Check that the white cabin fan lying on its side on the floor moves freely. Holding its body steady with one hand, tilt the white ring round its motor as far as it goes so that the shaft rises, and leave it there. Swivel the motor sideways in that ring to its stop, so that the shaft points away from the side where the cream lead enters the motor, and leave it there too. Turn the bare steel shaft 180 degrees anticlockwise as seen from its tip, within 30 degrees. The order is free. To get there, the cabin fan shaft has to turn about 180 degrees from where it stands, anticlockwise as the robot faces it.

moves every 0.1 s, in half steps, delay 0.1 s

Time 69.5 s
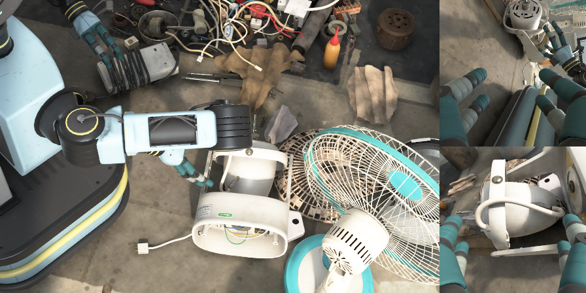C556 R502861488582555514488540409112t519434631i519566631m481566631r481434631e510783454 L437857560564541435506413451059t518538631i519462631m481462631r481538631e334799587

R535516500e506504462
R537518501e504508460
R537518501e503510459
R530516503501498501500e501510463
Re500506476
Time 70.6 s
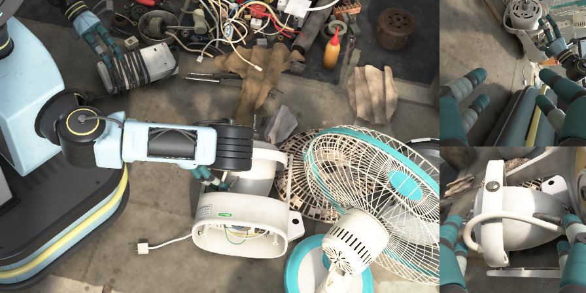C556 R510865489582555514489540409111t519437631i519564631m481563631r481437631e510786444 L437857560564541435506413451059t518538631i519462631m481462631r481538631e334799587

R498500509t500505500i500495500m500496500r500504500e498514493
Rt500505500i500493501m500496500r500505500e497516489
R499498507t500505500m500496500
R499498507t500506500i500497501m500496499r500504499e498512490
R498496509m500496500r500504500e498512490
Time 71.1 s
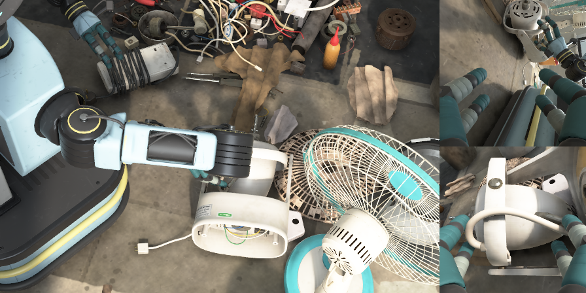C556 R510865490582555514488540409105t519443631i519564630m481558632r481443631e510788442 L437857560564541435506413451059t518538631i519462631m481462631r481538631e334799587

R499496507t499506501m500496500r500505500e497514489
R499496507t499506500m500495500r500505500e497514489
R499498507t500505500r500505500e495516490
R498498509t500505500m500496500r500505500e497514492
R498498509t500505500m500495500r500505500e496514496
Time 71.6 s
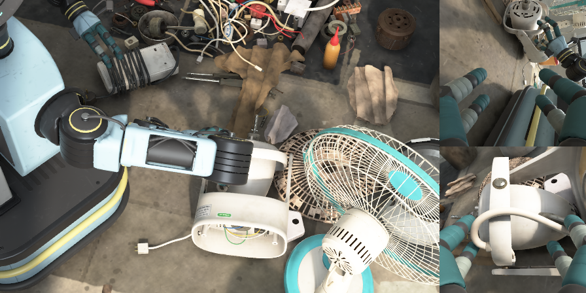C556 R510865491582556514488540409100t519451631i519567629m481551631r481449631e510790440 L437857560564541435506413451059t518538631i519462631m481462631r481538631e334799587

R498496509t500505500m500495500r500505500e497512494
R499496507t500505500m500495500r500505500e497510494
R499496507t500505500m500495500r500505500e497512492
R500496508t500505500m500495500r500505500e495514490
R498496509t500505500m500495500r500505500e495514493
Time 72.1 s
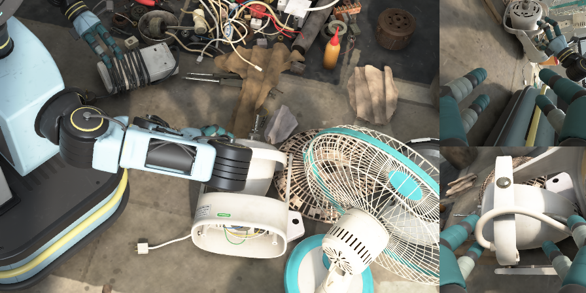C556 R510864492582556514488540409097t519457631i519570628m481544631r481457631e509793438 L437857560564541435506413451059t518538631i519462631m481462631r481538631e334799587

R499496507t500505500m500495500r500505500
Rt499505500m500495500r500505500
Rt499505500m500495500r500505500
Rm500495500r500505500
Rt500505500m500495500r500505500
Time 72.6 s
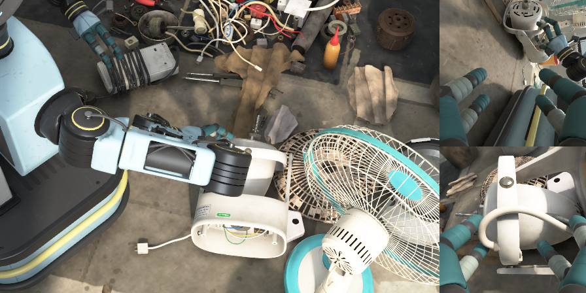C556 R510864493582556514488540409095t519460631i519571627m481538631r481464631e509794437 L437857560564541435506413451059t518538631i519462631m481462631r481538631e334799587

Rt500500499m500495500r500505500
Rm500495500r500505500
Rm500495500r500505500
Rt500501500m500495500r500505500
Rm500495500r500505500
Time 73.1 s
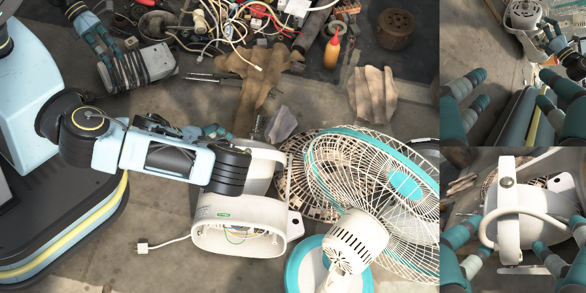C556 R510864493582556514488540409095t519459631i519571627m481531631r481471631e509794437 L437857560564541435506413451059t518538631i519462631m481462631r481538631e334799587

Rm500495500r500505500
Rt500501500m500495500r500505500
R497500503m500495500r500505500
R497502503m500495500r500505500e497510500
Rm500495500r500505500e497512500
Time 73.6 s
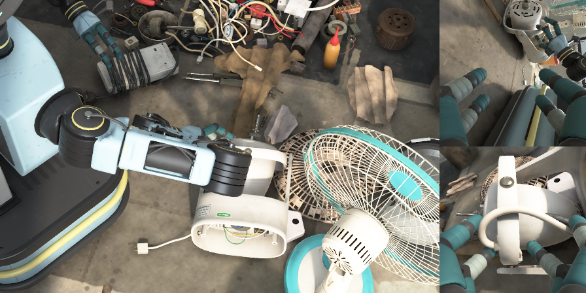C556 R509864493582556514488540409095t519459631i519571627m481524631r481477631e509794437 L437857560564541435506413451059t518538631i519462631m481462631r481538631e334799587

R497504503m500495500r500501500
R497504506m500495500
R497504506m500495500
R499504504m500495500
Rm500495500
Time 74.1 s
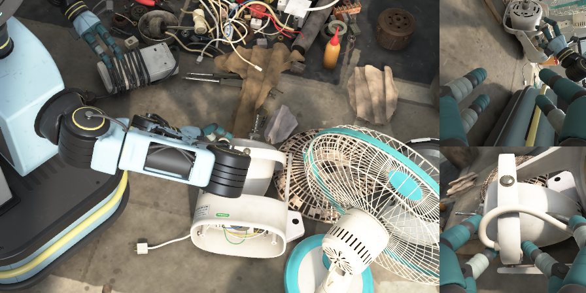C556 R509865494582556514488540409095t519460631i519571627m481517631r481478631e508796438 L437857560564541435506413451059t518538631i519462631m481462631r481538631e334799587

Rm500495500
Rm500494500
Rt500507500i500482506m500491496r500510497
Rt500519497i500463507m500476487r500526489
Rt500530494i500445504m500465476r500538479
Rt500532492i500440501m500462473r500540475
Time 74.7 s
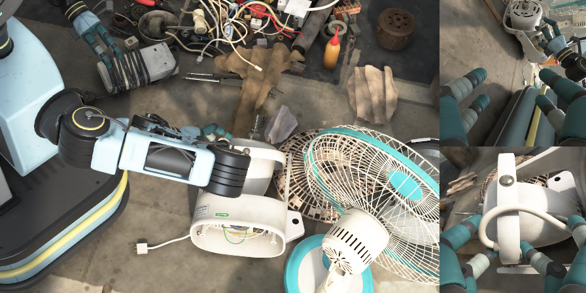C556 R509865494582555514488540409086t519463630i519565629m481511631r481482631e508796438 L437857560564541435506413451059t518538631i519462631m481462631r481538631e334799587

Rt500529492i500445496m500461472r500540475
Rt499528492i500452492m500459471r500539475
Rt499527492i500457491r500540474
Rt499527492i500461491m500457470r500540474
Rt500528491i500464490m500455468r500541473
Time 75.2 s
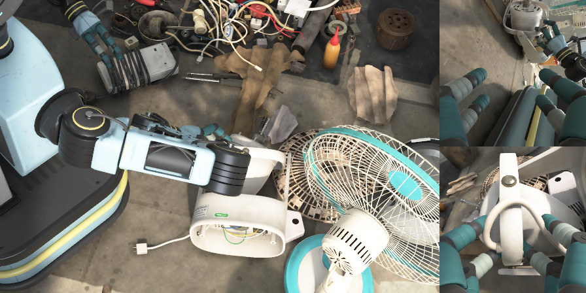C556 R509865494582555513488540409050t519471629i519537632m481512631r481486630e508796439 L437857560564541435506413451059t518538631i519462631m481462631r481538631e334799587

Rt500528491
R499502499503500500500t500528491i500465491m500454467
R499502499507502501500t499529491i500466491r500542472
R498502496511504502500t499529490m500454466
R498502496514506502500i500466490m500453465r500542471
R498502496516508504500i500465490m500452465
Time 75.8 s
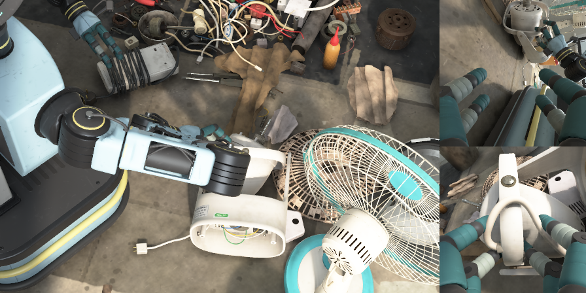C556 R509865494583555513487542410046t518472629i519535631m481512633r481488631e508796438 L437857560564541435506413451059t518538631i519462631m481462631r481538631e334799587

R498504496516508504500
R498502496517508505500t501529490i500467491r500541471
R498502496517510505500m500451464
R498502496519510504500
R498504496519510504500m500450463r500541471
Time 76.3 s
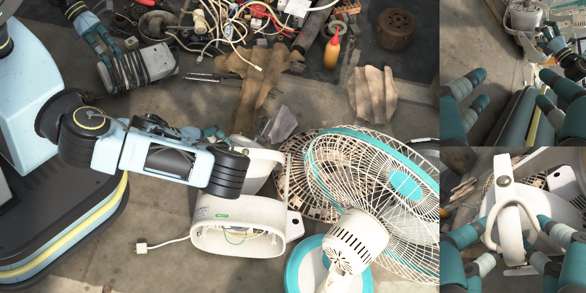C556 R509865494583555514483548414043t518472629i519532631m481513634r481489631e508797437 L437857560564541435506413451059t518538631i519462631m481462631r481538631e334799587

R497504497520510505500t500530490i500469491
R498504496520510505500
R498502496520510505500m500449462
R498502496517510505500
R497502497517508505500r500541470
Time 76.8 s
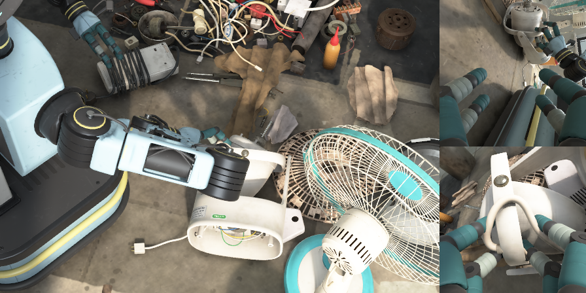C556 R509866493583554513478553418041t518473629i519530630m481514634r481490631e508798437 L437857560564541435506413451059t518538631i519462631m481462631r481538631e334799587

hold
hold
Rt501530489i500471491
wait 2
R500502500511504502500t501526492i500475494m500453469r500536476
R500500500509502502500t501508500i500492500m500480490r500510494
R500500500506500503500t501486502i500513502m500520498r500475501
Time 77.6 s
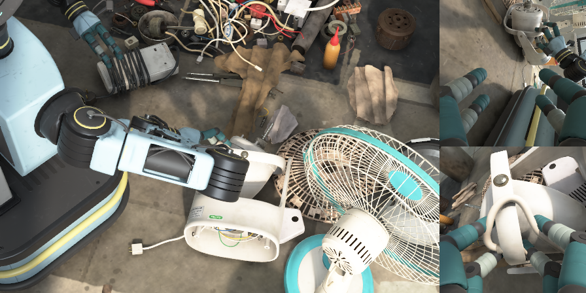C556 R509866493583554513477554419042t518471630i519530630m481515634r481489631e508798437 L437857560564541435506413451059t518538631i519462631m481462631r481538631e334799587

R499500501506498503500t501480501i500519501m500534497r500462500
R499500501504498501500t501481500i500520500m500538495r500458498
R499502501501498501500i500517499m500524496r500472497
Rt500497499i500512498m500509498r500490498
R499498499500498500500t500501500i500509499m500501500r500499500
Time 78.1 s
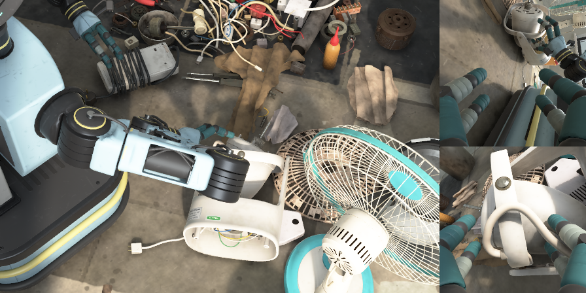C556 R509866493582555514478554419085t519449631i519550631m481550630r481449631e508798436 L437857560564541435506413451059t518538631i519462631m481462631r481538631e334799587

R499498499i500505499m500499501r500503501
R497496500
R497498500500500500500i500499500
R497498500i500498500m500499500
R497498500i500496501
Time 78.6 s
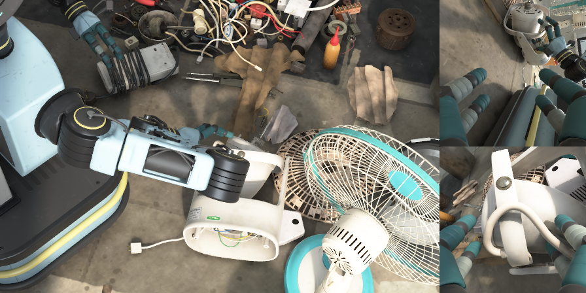C556 R508865493582555515479554418089t519450631i519555630m481550631r481451631e508798436 L437857560564541435506413451059t518538631i519462631m481462631r481538631e334799587

R496498499i500496501
Ri500495501
R497498500i500495501
R499498499i500495500
Ri500496500
Ri500497500
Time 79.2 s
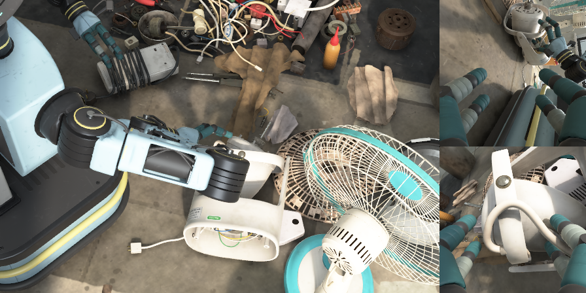C556 R508865493582555515479554418084t519450631i519550631m481549631r481451631e508798436 L437857560564541435506413451059t518538631i519462631m481462631r481538631e334799587

Ri500499500
Ri500501500
hold
R493494499
R483486495
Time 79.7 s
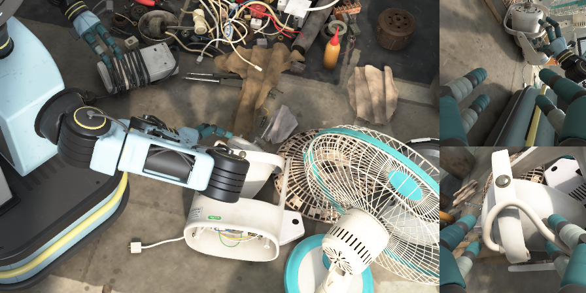C556 R507865493582555515478554418082t519450631i519548631m481549631r481451631e508798436 L437857560564541435506413451059t518538631i519462631m481462631r481538631e334799587

R473478494
R467474491
R464470494
R460466499
R459464509
